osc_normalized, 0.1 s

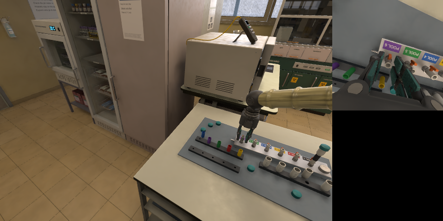R 809 -326 78, -2 0 -100, -38 -93 1, 29. Base. Camera 139 11 671, 82 11 -56, 13 -99 0

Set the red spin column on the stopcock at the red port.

[-0.002, 0.011, 0.110, 0.001, -0.008, 0.001, 0.48, 0.000, 0.000, 0.000]
